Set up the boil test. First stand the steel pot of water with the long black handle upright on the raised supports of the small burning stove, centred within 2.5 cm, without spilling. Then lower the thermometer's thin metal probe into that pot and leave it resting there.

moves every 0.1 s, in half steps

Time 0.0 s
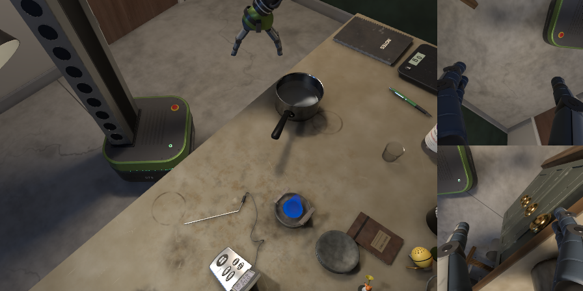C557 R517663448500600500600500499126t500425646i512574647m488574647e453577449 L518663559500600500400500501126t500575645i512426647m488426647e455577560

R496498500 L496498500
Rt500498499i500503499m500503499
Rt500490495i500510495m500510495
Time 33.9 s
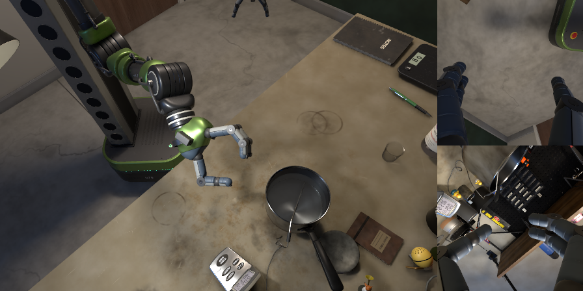C557 R499627321578512438553434553052t500465633i512534634m488534634e410638425 L518703559500600500400500501126t500575645i512426647m488426647e455616560

hold
hold
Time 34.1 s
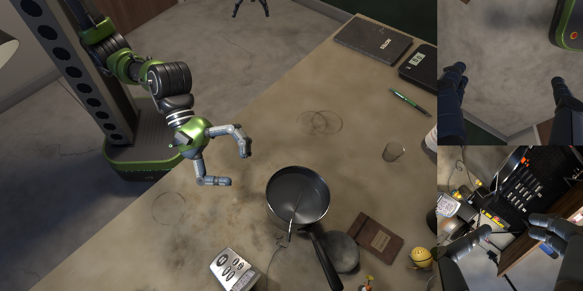C557 R499627321578512438553434553052t500465633i512534634m488534634e410638425 L518703559500600500400500501126t500575645i512426647m488426647e455616560

hold
hold
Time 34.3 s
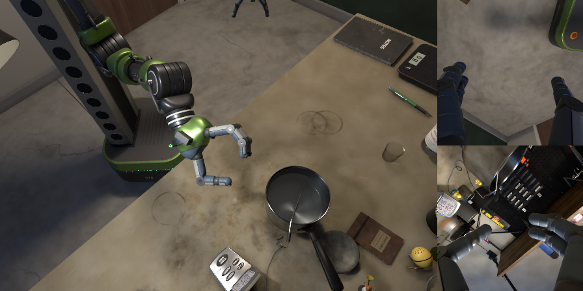C557 R499627321578512438553434553052t500465633i512534634m488534634e409638425 L518703559500600500400500501126t500575645i512426647m488426647e455616560

hold
hold
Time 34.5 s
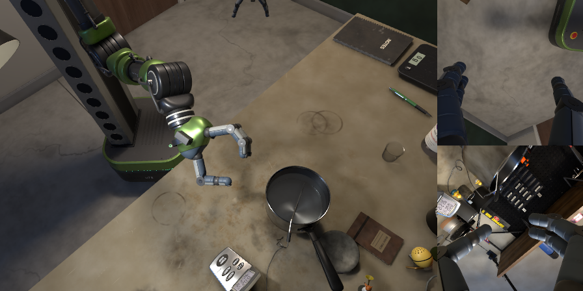C557 R499627321578512438553434553052t500465633i512534634m488534634e409638425 L518703559500600500400500501126t500575645i512426647m488426647e455616560

hold
hold
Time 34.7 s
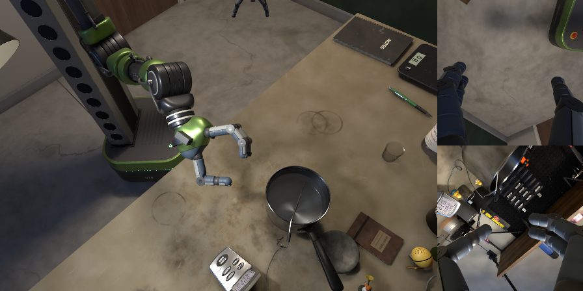C557 R499627321578512438553434553052t500465633i512534634m488534634e409638425 L518703559500600500400500501126t500575645i512426647m488426647e455616560

hold
hold
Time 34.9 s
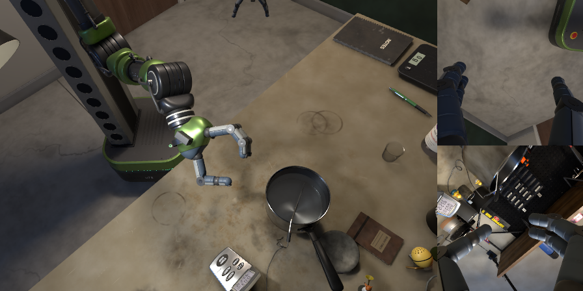C557 R499627321578512438553434553052t500465633i512534634m488534634e409638425 L518703559500600500400500501126t500575645i512426647m488426647e455616560

hold
hold
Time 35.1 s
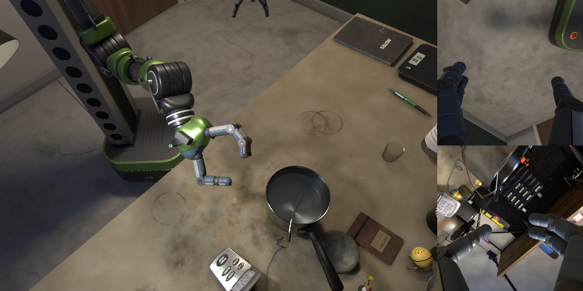C557 R499627321578512438553434553052t500465633i512534634m488534634e409638425 L518703559500600500400500501126t500575645i512426647m488426647e455616560

hold
hold
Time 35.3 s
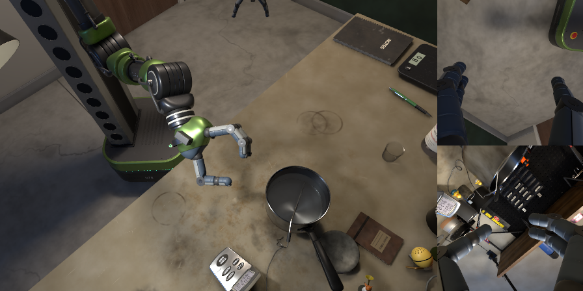C557 R499627321578512438553434553052t500465633i512534634m488534634e409638425 L518703559500600500400500501126t500575645i512426647m488426647e455616560

done
